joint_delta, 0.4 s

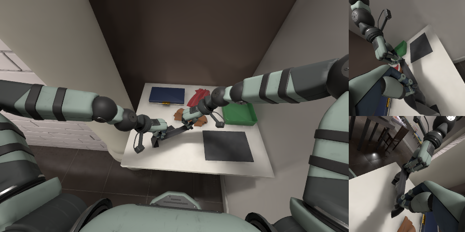R joints 130 14 25 106 -11 -26 -81, 444 -33 160, -1 1 -100, -4 100 1, 0, tips 12 38 104, 21 39 105, 5 42 106, -9 36 47. L joints 124 45 51 136 31 11 -63, 381 83 161, 0 0 -100, -55 84 -1, 0, tips 10 -32 105, 20 -37 104, 6 -41 106, -8 -36 47. Torso joints 788. Base. Head 5 54. Camera 127 7 671, 58 5 -81, 8 -100 0

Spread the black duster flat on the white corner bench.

R564514514544519512561500t505530482i492486492m498484491r500499500 L559538508466512363432500t507465481i494513492m497517489r500500500 B500500500
